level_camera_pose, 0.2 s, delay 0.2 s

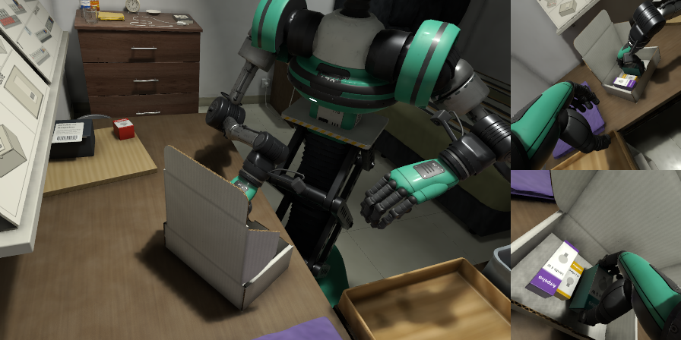R 0 581 586, -11 99 4, -64 -4 -76, 81, tips 16 0 124, 21 97 126, 4 96 125, -12 96 122, -27 93 108. L 289 412 505, -17 98 4, 95 15 27, 57, tips 15 -11 124, 22 -84 126, 4 -83 126, -12 -83 121, -28 -85 109. Base. Camera 1402, 6 56 83, 99 -11 0
R500645396489599504436496424081t500500500i500500500m500500500r500500500l500500500 L572603376483598504595515527057t500500500i500500500m500500500r500500500l500500500 B500500500

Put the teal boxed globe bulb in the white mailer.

R501650395489599504436496424066t499512501i500497501m500497500r500497500l500501500 Lm500499499l499500500
